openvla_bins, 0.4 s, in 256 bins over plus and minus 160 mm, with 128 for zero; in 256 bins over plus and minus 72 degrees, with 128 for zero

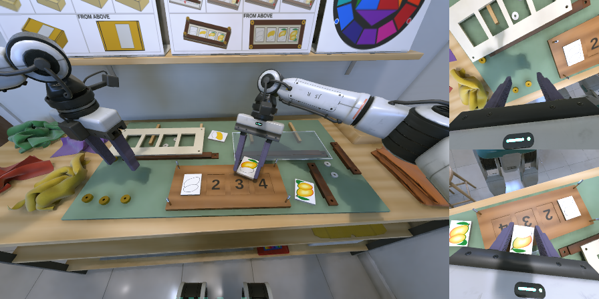R 69 66 475, -21 93 31, -91 -30 29, 57. L -289 36 422, 0 70 72, 96 19 -19, 70. Base. Head 0 46. Camera 444, 0 -70 -72

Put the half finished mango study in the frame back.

114 156 108 128 101 100 99 128 128 128 128 128 128 139 128 128 128 128 128
